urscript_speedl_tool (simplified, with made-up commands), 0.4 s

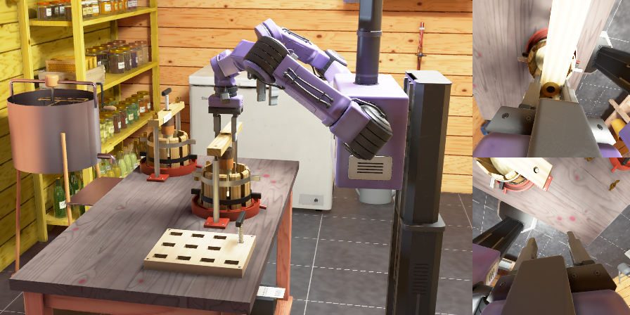R 101 412 2039, 0 100 0, -48 0 87, 62. L -29 484 1844, 0 100 0, 98 0 -19, 40. Base. Camera 712, 0 28 96, 100 0 0

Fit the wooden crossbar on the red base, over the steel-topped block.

right: speedl(in_tool([0.000, 0.000, 0.000, 0.00, 0.00, 0.00]), a=5)
right: rq_move(88)
left: speedl(in_tool([-0.001, 0.000, 0.027, 0.00, 0.00, 0.00]), a=5)
left: rq_move(174)
set_base([0.000, 0.000, 0.000])
